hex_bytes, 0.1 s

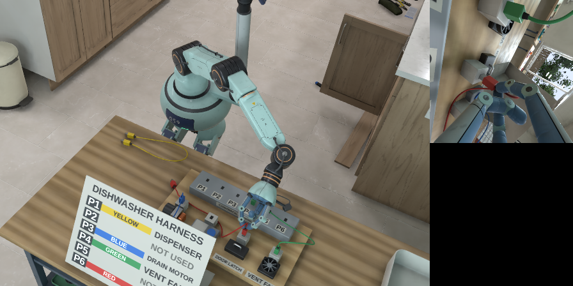R 207 1226 814, -43 47 -77, -32 -88 -36, 14, tips 0 28 101, 4 -4 139, -12 0 144. Base. Camera 1333, 6 72 69, 100 -9 0

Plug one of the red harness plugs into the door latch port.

7FF7EC803800800800E10800800800800800800800800800800800800
